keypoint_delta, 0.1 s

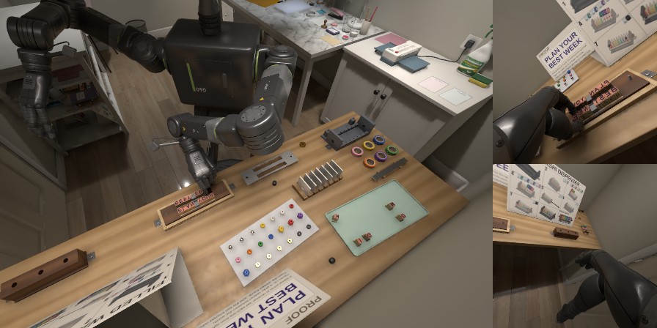R -548 453 494, 0 100 0, -15 0 -99, 96, tips 15 -12 123, 21 106 124, 4 106 125, -13 107 122, -28 104 102. L -145 656 377, 11 97 -21, -47 23 85, 3, tips 16 -36 124, 15 -63 125, 7 -45 62, -10 -43 56, -22 -42 51. Base. Camera 694, 0 81 59, 100 0 0

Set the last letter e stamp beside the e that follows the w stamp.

R500500500500500500500500500t500500500i500500500r500500500 L500500500498502504502500497t500501500i500498500m500500500r500500500l501500500 B500500500
